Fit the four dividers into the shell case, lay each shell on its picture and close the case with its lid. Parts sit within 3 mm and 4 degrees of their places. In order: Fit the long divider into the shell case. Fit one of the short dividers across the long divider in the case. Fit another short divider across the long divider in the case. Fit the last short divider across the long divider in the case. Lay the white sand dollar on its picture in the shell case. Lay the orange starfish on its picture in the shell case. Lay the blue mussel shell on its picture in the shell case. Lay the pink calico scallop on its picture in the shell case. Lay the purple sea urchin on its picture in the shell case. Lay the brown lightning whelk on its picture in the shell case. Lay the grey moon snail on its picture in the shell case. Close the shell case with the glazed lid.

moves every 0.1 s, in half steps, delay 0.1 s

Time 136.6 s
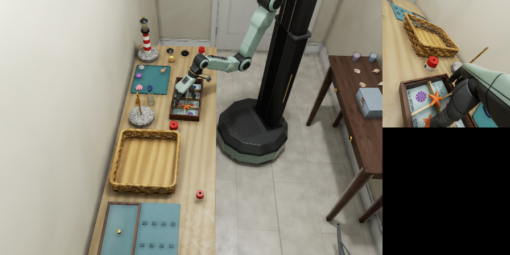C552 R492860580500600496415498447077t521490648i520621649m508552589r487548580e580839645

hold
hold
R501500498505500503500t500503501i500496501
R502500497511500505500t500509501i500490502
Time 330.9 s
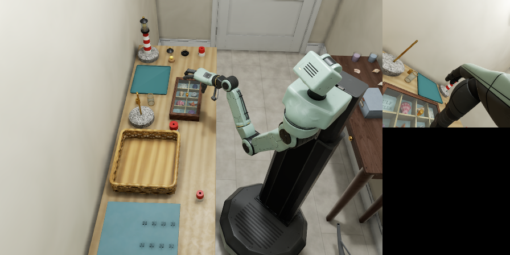C552 R506828584466583545425447540115t520488648i531624650m509625650r487548580e583852494

hold
hold
hold
hold
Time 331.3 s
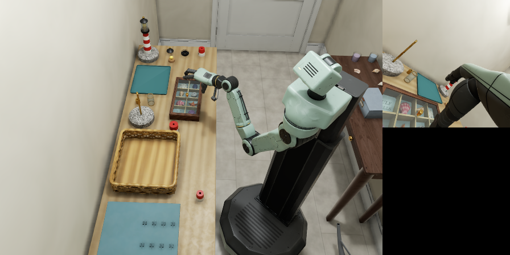C552 R506828585466583545425447540115t520487648i531623650m509625650r487548580e583852494

hold
R500502500
hold
hold
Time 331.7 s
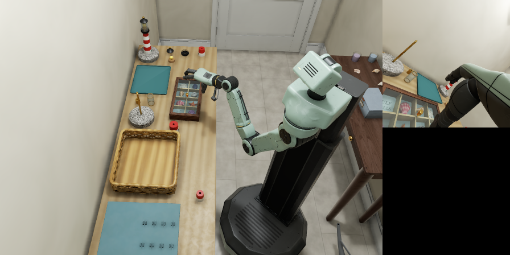C552 R506828585466583545425447540115t520487648i531623650m509625650r487548580e583852494

hold
hold
hold
hold
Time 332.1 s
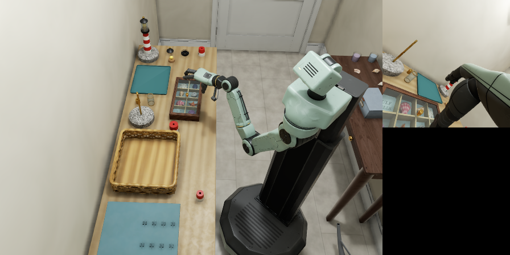C552 R506828585466583545425447540115t520487648i531623650m509625650r487548580e583852494

done
